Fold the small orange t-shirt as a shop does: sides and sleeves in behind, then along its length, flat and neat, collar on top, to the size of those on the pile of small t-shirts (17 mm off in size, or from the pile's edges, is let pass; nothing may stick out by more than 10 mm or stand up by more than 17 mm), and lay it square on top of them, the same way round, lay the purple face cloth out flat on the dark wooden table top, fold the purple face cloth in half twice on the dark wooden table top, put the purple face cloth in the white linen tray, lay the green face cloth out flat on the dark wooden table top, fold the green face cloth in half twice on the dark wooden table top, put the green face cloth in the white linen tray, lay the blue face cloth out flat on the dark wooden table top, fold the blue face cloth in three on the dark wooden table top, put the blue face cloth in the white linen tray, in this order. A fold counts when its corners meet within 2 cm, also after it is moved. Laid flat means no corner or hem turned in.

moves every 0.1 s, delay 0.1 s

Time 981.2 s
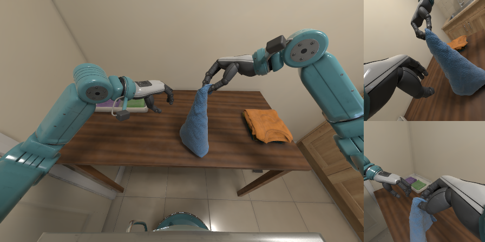C548 R521554332437574476459495591000t516540623i521555624m504556624e608560282 L484573335526594522427534441036t515479625i521428626m504428625e401576282 E500549

hold
R500499500 L500499499t500499500
R500495500501501499500 L497498498t500505500i500495500m500495500
R499490500502502499500 L493496497t500511500i500489500m500489500
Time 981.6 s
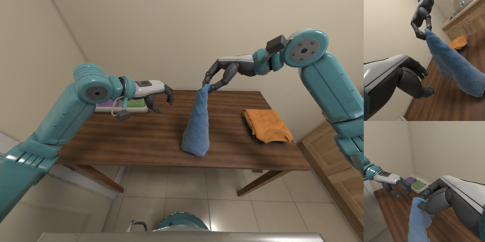C548 R521553332437574477460495591000t516540623i521555624m504556624e608560282 L484573334526594522427534441038t515479625i521427626m504427625e400576282 E500549

R498483499502504499500 L488496496
R497479499502505499500 L485496494
R497478499503506498500 L484497493501500499500
R498480499503506498500 L483499492501500498500
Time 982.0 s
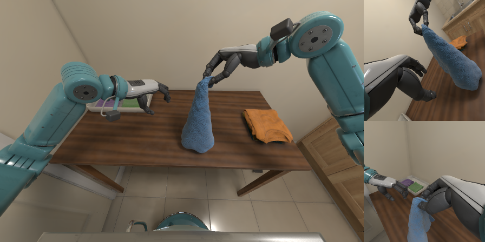C548 R520545332438576484466492594000t516540623i521555624m504556624e607555284 L478571332527594522427535441058t515489625i521417626m504417625e395575278 E500549

R498480499504507498500 L482502492502500497500
R497481499504507497500 L481504492504500496500
R497482499504507497500 L480508491504500495500
R497484499503507497500 L480510491504500495500
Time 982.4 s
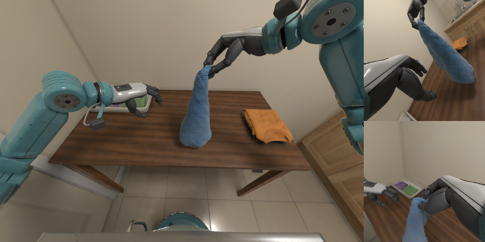C548 R519538333439579494475488596000t516540623i521555624m504556624e606550287 L471573329532591526429542443058t515490625i521417626m504417625e387576268 E500549

R498487499503506497500 L484510493503500496500
R499491499502504498500 L489508495502500497500
R500496500501502499500 L494505497501500498500
hold
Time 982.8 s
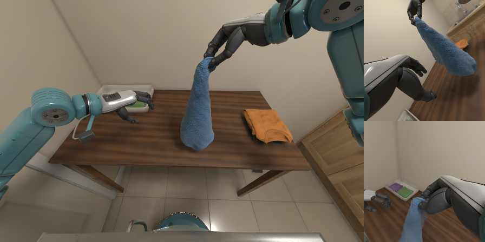C548 R519534333442581500481486597000t516540623i521555624m504556624e604546289 L466576327536588529432547444058t515490625i521417626m504417625e381577259 E500549

R500500500
hold
hold
hold
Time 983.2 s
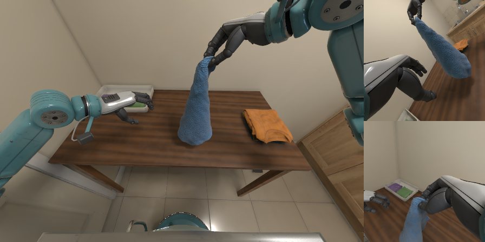C548 R519534333442581500481486597000t516540623i521555624m504556624e604546289 L466576327537588529432547444058t515490625i521417626m504417625e381577258 E500549

hold
hold
hold
hold
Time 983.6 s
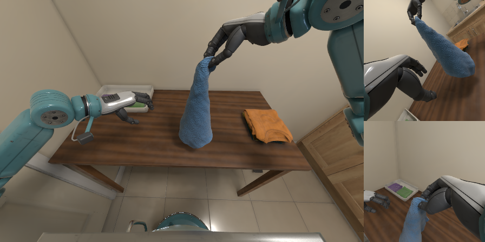C548 R519534332442581500481486597000t516540623i521555624m504556624e604546289 L466576327536588529432547444058t515490625i521417626m504417625e381577258 E500549

hold
hold
hold
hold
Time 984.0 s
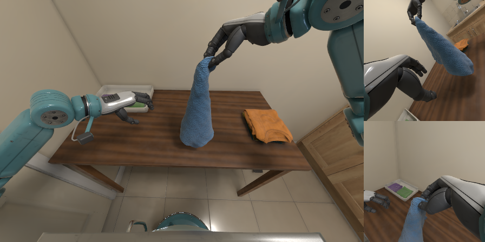C548 R519534333442581500481486597000t516540623i521555624m504556624e604546289 L466576327537588529432547444058t515490625i521417626m504417625e381577258 E500549

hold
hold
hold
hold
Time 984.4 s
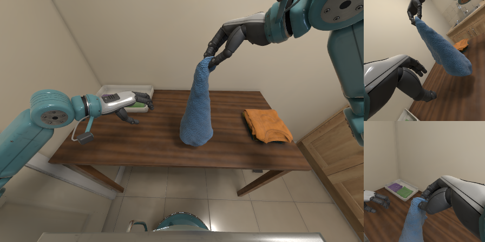C548 R519534333442581500481486597000t516540623i521555624m504556624e604546289 L466576327537588529432547444058t515490625i521417626m504417625e381577258 E500549

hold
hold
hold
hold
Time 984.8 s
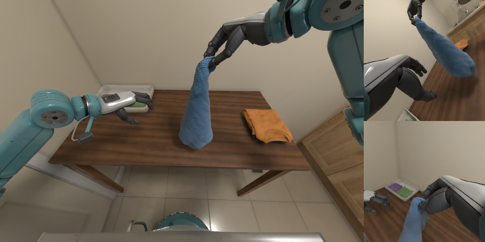C548 R519534333442581500481486597000t516540623i521555624m504556624e604546289 L466576327537588529432547444058t515490625i521417626m504417625e381577258 E500549

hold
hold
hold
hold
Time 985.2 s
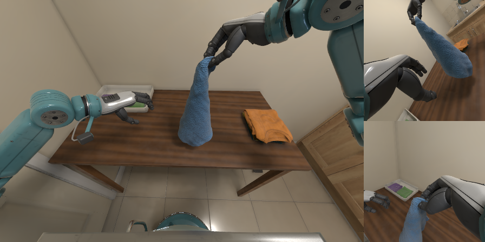C548 R519534333442581500481486597000t516540623i521555624m504556624e604546289 L466576327537588529432547444058t515490625i521417626m504417625e381577258 E500549

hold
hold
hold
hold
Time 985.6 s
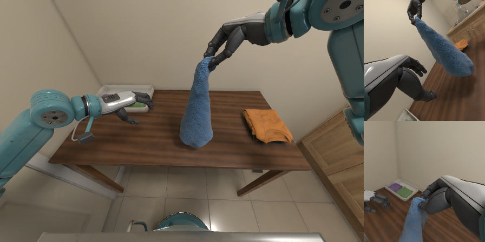C548 R519534332442581500481486597000t516540623i521555624m504556624e604546289 L466576327537588529432547444058t515490625i521417626m504417625e381577258 E500549

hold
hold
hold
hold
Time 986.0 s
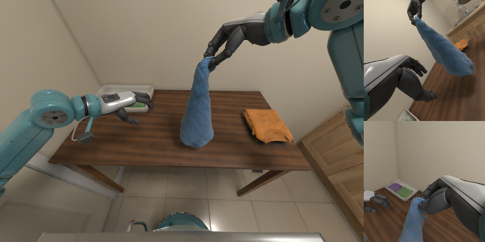C548 R519534332442581500481486597000t516540623i521555624m504556624e604546289 L466576327537588529432547444058t515490625i521417626m504417625e381577258 E500549

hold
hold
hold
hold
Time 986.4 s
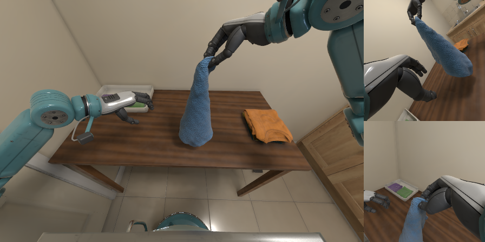C548 R519534333442581500481486597000t516540623i521555624m504556624e604546289 L466576327537588529432547444058t515490625i521417626m504417625e381577258 E500549

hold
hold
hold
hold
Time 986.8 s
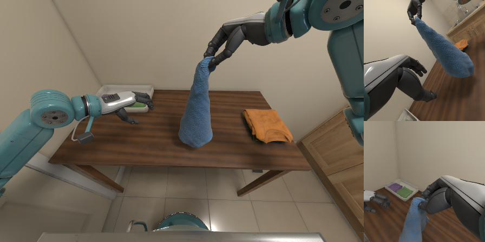C548 R519534333442581500481486597000t516540623i521555624m504556624e604546289 L466576327537588529432547444058t515490625i521417626m504417625e381577258 E500549

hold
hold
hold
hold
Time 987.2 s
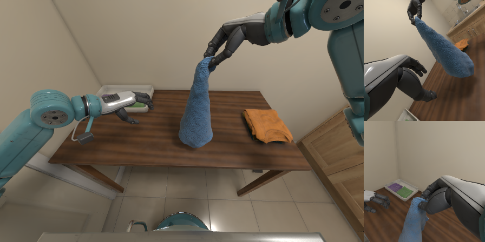C548 R519534333442581500481486597000t516540623i521555624m504556624e604546289 L466576327537588529432547444058t515490625i521417626m504417625e381577258 E500549

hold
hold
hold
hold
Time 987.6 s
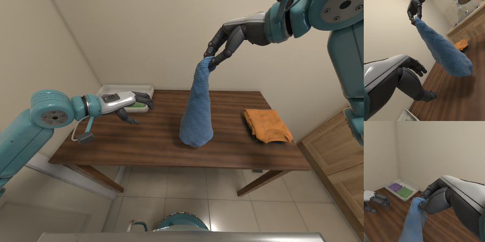C548 R519534332442581500481486597000t516540623i521555624m504556624e604546289 L466576327537588529432547444058t515490625i521417626m504417625e381577258 E500549

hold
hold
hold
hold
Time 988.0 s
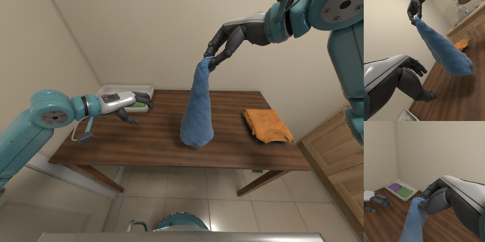C548 R519534332442581500481486597000t516540623i521555624m504556624e604546289 L466576327537588529432547444058t515490625i521417626m504417625e381577258 E500549

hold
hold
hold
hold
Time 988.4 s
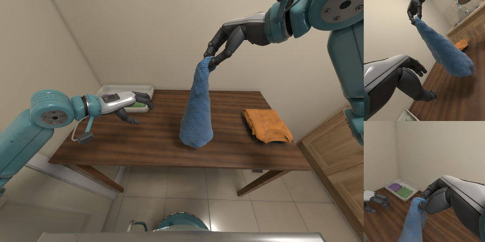C548 R519534333442581500481486597000t516540623i521555624m504556624e604546289 L466576327537588529432547444058t515490625i521417626m504417625e381577258 E500549

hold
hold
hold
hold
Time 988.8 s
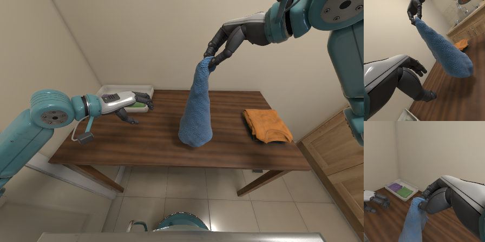C548 R519534333442581500481486597000t516540623i521555624m504556624e604546289 L466576327537588529432547444058t515490625i521417626m504417625e381577258 E500549

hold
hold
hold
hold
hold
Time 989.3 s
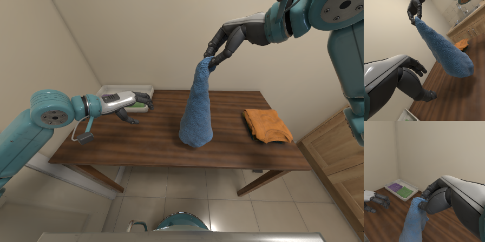C548 R519534333442581500481486597000t516540623i521555624m504556624e604546289 L466576327537588529432547444058t515490625i521417626m504417625e381577258 E500549

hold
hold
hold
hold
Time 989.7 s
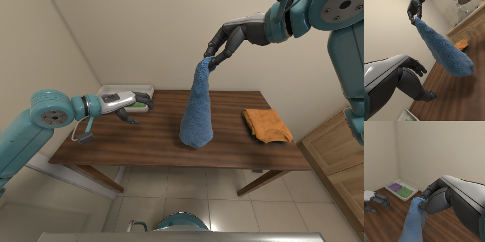C548 R519534333442581500481486597000t516540623i521555624m504556624e604546289 L466576327537588529432547444058t515490625i521417626m504417625e381577258 E500549

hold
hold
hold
R500500500501498499500 L499501501499500498500
R501500500501495499500 L497502502497499496500
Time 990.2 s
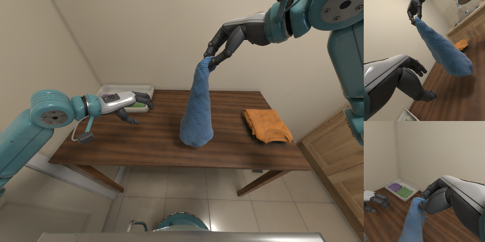C548 R519534332442581500481486597000t516540623i521555624m504556624e604546289 L466576327537588529432547444058t515490625i521417626m504417625e381577258 E500549

R501499501502492498500 L495503503494499493500
R502499502502491498500 L495504504492498491500
R501499502503490498500 L495504505491498491500
R501500502503489498500 L495505505491498491500
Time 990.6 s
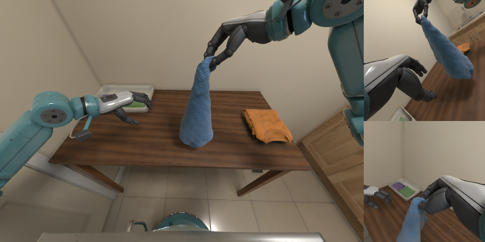C548 R519534333444583497471484594000t516540623i521555624m504556624e604546289 L464577328544587523437548440058t515490625i521417626m504417625e381577257 E500549

R502500502503489497500 L496505505491498490500
R502500502503489497500 L496505504491498490500
R502499502503489498500 L496505504492498491500
R501500502503490498500 L496505505492498491500
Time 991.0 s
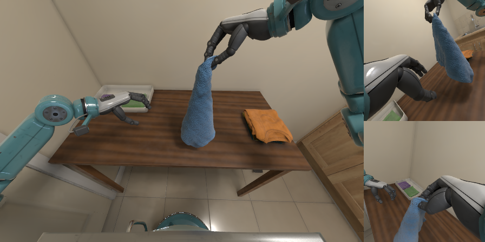C548 R520534333449585491454481587000t516540623i521555624m504556624e603546289 L463579329556582512446548430058t515490625i521417626m504417625e382579255 E500549

R501500502503490497500 L497505505491498490500
R501500502503489497500 L497505504491498490500
R502499502503489497500 L498505504491498490500
R502499502503489498500 L498506505491498491500
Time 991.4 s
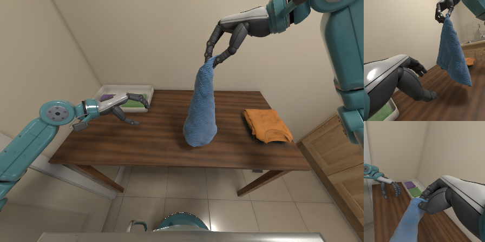C548 R521534334453587488442480579000t516540623i521555624m504556624e602546290 L462581331566575505454546424058t515490625i521417626m504417625e383581254 E500549

R502499501503489498500 L498506505491497491500
R501500501503490497500 L498506505492497491500
R501500502503490497500 L499506505492498490500
R502500502503489498500 L499506504492498490500
